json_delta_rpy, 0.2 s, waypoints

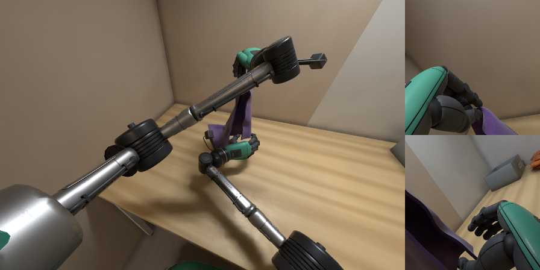R 596 -68 114, 95 -23 -21, -18 -95 24, 43, tips 15 18 124, 21 76 125, 4 76 125, -12 77 122, -27 79 109. L 650 -35 340, 57 16 -80, -78 -20 -59, 0, tips 14 -39 125, 22 -54 127, 3 -49 127, -13 -47 122, -28 -49 109. Base. Head 11 34. Camera 141 18 505, 73 16 -66, 20 -98 -2

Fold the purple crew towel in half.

{"right": {"position": {"x": 10.1, "y": -3.1, "z": 0.6}, "thumb": {"thumb_x": 0.1, "thumb_y": -0.2, "thumb_z": 0.0}, "ring": {"ring_x": 0.0, "ring_y": 0.1, "ring_z": 0.0}, "little": {"little_x": 0.1, "little_y": -0.2, "little_z": 0.0}}, "left": {"position": {"x": -0.3, "y": -0.3, "z": 0.3}, "thumb": {"thumb_x": 7.6, "thumb_y": -45.0, "thumb_z": -26.9}, "index": {"index_x": -3.0, "index_y": 27.7, "index_z": -14.4}, "middle": {"middle_x": 2.9, "middle_y": 14.9, "middle_z": -9.7}, "little": {"little_x": 0.0, "little_y": -0.3, "little_z": -0.1}}}
